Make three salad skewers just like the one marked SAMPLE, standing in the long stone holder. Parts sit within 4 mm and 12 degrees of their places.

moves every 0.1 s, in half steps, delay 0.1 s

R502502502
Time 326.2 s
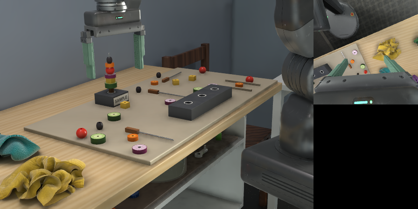C517 R475548485500600500420500440110e559453490

B501496500
B502486500
B505472500
B507459500
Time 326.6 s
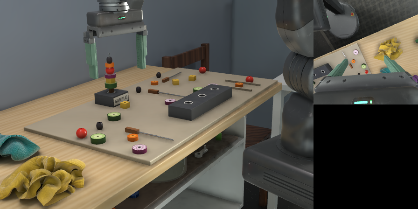C517 R478548488501600500420501440110e561453492

B508449500
B509443501
B510441501
B510443500
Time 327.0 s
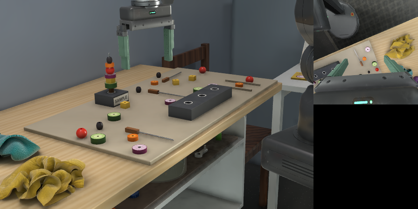C517 R496548508500600500420500439110e580453512

B509449500
B507458500
B505469500
B503482500
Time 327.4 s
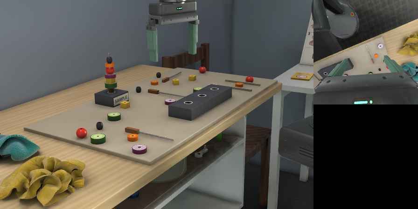C517 R510548522500600500420500439110e593453526

hold
hold
hold
hold
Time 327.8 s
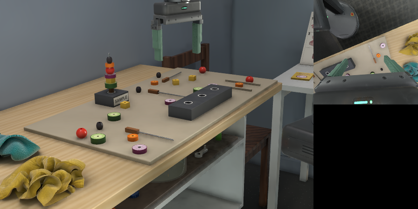C517 R510548522500600500420500439110e594453527

hold
R491518507502496504460
R477538514507492507460
R464558521511488509460
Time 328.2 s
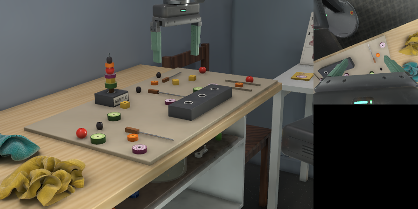C517 R508552524498600502422500437110e591454526

R452572526515484513500
R444582529518482516460
R442586529516482519460
R444586529516482519470
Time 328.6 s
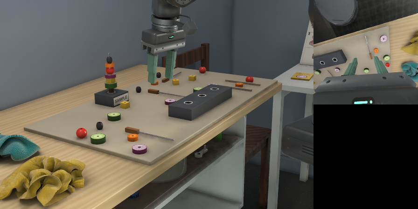C517 R497566529488599512430500429040e581457524

R444584529516482519500
R450576527514482517500
R458566524509486515500
R469552517507490513500
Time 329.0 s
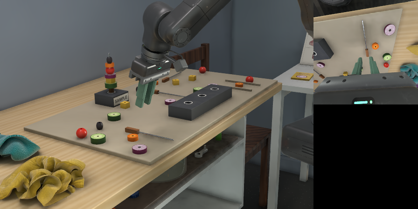C517 R486584535475595520440501420020e567465522

R483542510505492510500
R494526505
R498512502
R502506502
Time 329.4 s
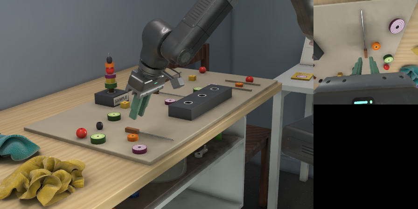C517 R482591537469593521443500418020e560469522

hold
hold
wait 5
R502514500
R502528500
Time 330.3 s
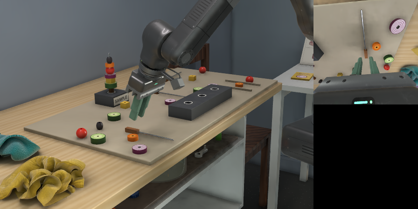C517 R482592537469593521443500418020e559469522

R500540500
R500544500
R502538500
R502526502
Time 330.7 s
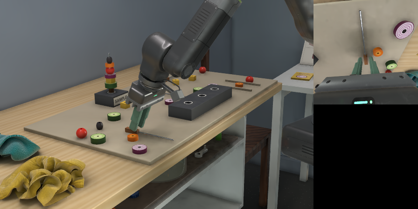C517 R482600537469593521443500418020e554473521

R502512502
hold
R504502500
R504502500500500500479
hold
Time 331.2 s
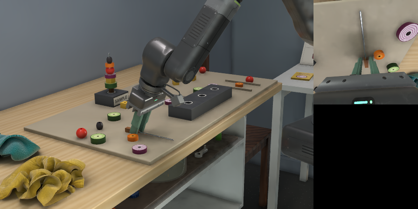C517 R482602537469593521443500418020e552475521

hold
hold
hold
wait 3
R504482504500502500500
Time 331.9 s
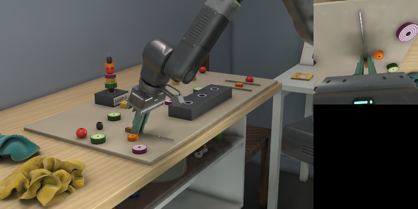C517 R482602537469593521443500418010e552475521

R507462509498506496500
R518454520493514491500
R527456530488520483500
R531466533484524481500
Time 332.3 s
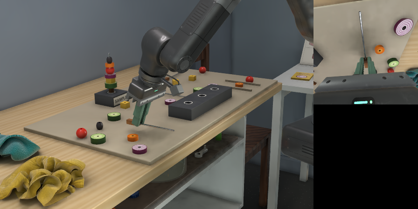C517 R484596539473594520439500421010e557471523

R531478535482526480500
R534486537480526480500
R534486537480526482500
R534486539480526484500
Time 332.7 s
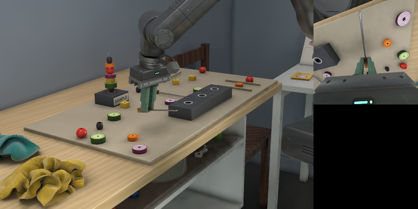C517 R491589548492599509423499436010e560468531

R532486539480526484500
R534488537479526486500
R534488537477526486500
R534490539477526488500
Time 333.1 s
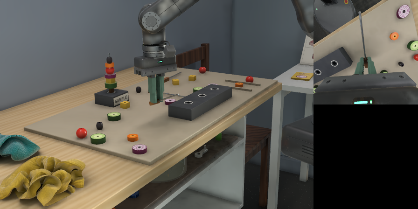C517 R498586556503600493412499452010e562467540

R534490537477526488500
R536490537477526490500
R534492537475526492500
R534492539475526492500
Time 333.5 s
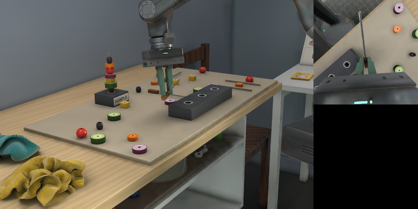C517 R505584563508597476405500469010e563467547

R534494539475526492500
R534494537474526496500
R534494537474526498500
R536494537474524498500
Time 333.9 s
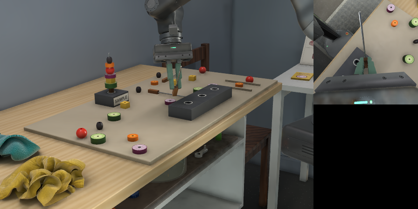C517 R512582571505590456401500488010e565468558

R536496537474524498500
R536496539474526500500
R536496539474526500500
R536498537474526502500
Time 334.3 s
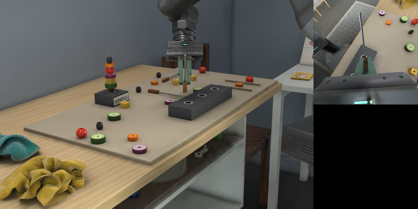C517 R519581580495579439400499508010e568469569

R534500537474526504500
R534500537474526506500
R536500537474526506500
R536502539477526508500
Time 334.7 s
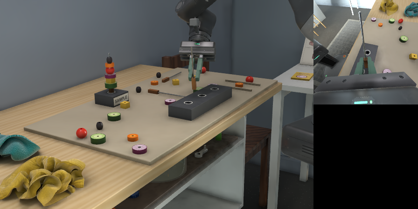C517 R526580588479565427404500528010e573472581

R536504541477526510500
R540502545477524510500
R543502548477524510500
R545502550481522510500
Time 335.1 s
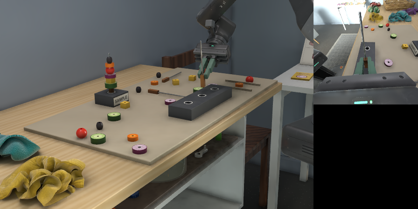C517 R534580597460550423411500546010e580476593

R545504548487516509500
R536512537493510507500
R522520522496506502500
R509518509
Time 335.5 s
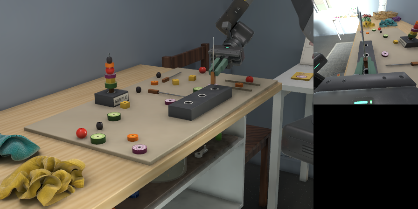C517 R544582608447538424418500558010e588482605

R502512502500500500500
hold
hold
R502502498
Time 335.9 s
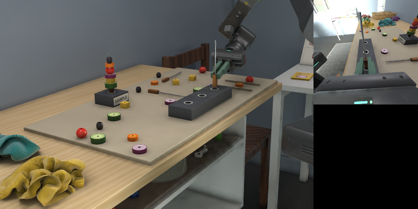C517 R545584609446537424418500558010e588483606

hold
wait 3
R498500496
hold
hold
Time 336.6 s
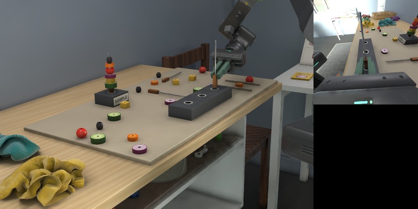C517 R545584609446537424418500558010e588483606

hold
R500510498
R500518496
R500522498
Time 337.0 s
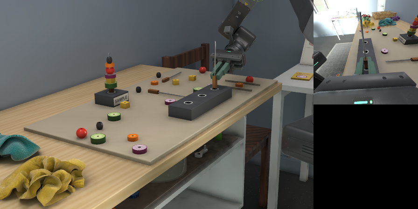C517 R544586609446537424419500558010e587484607

R502526498
R502528498
R500526498500500500517
R500516498
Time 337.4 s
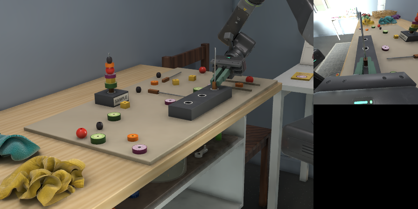C517 R545590608446537424418500558010e586487609

hold
hold
hold
hold
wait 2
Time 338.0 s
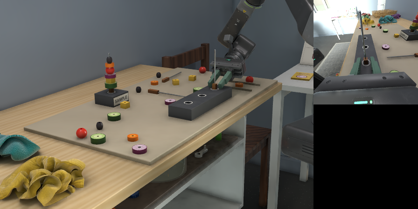C517 R544591608446537424418500558027e586489610

R509490513
R516480527504496498500
R513478535510488495500
R501484534515480491526
R491494529521474488500
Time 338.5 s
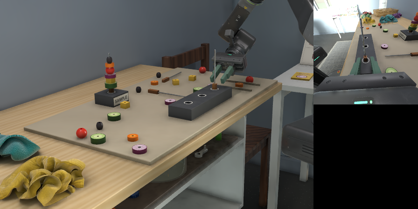C517 R547587615452542423415500553027e586487608

R486500521523472490500
R484506518523472492500
R481508516523474492500
R479508514523474492500
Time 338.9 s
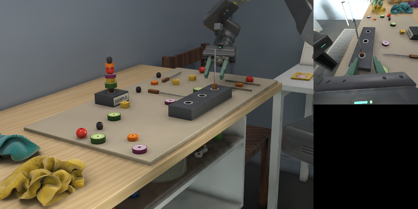C517 R544587619470556423407499536052e581486605

R479508514524474494500
R481508514524472496500
R481508514524472496500
R481508512524474498500
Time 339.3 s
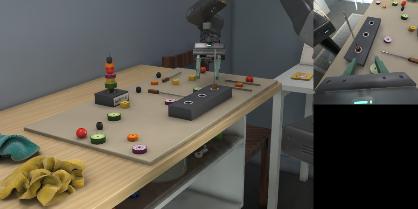C517 R539589624490572431401500514053e573486600

R481508512524474500500
R483508512522476500500
R487508509518480500500
R491506507514486501500
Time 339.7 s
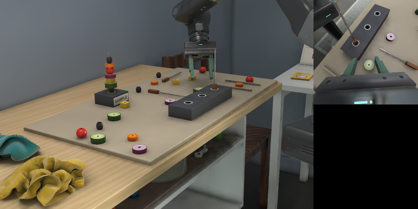C517 R536590626502582442400500497053e569486596

R492504505510490501500
R496502504508494501500
R500502500504496502500
R502502498
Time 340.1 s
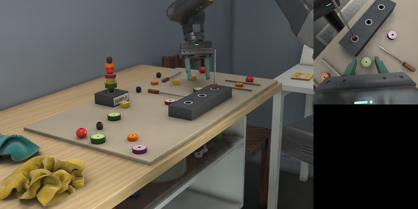C517 R534591628506587450401500488053e567485594

hold
hold
R502514500500500500497
R502526500
R502538500
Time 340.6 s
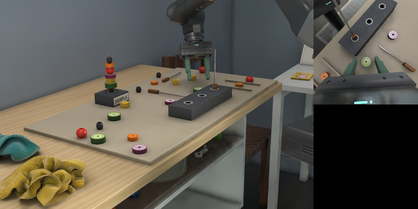C517 R534592628506587450401500487053e567485594

R502542498500500500497
R502536498
R500524498
R500512500
